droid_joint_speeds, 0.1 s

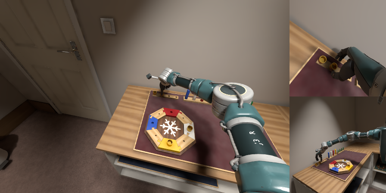R joints 85 18 -106 53 63 -51 61, 759 -92 65, -1 0 -100, 99 -17 -1, 46, tips 15 16 125, 24 77 125, 6 78 125, -10 40 66, -22 39 60. Torso joints 643. Base. Camera 137 2 608, 72 4 -70, 5 -100 0

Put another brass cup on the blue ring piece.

[-0.10, -0.06, 0.00, -0.11, -0.04, 0.07, 0.01, 0.62, 0.000, 0.000, 0.000, 0.000, 0.000, 0.000, 0.000, 0.000, 0.000, 0.000, 0.000, 0.000, 0.000, 0.000, 0.000, 0.000, 0.000, 0.000, 0.00]
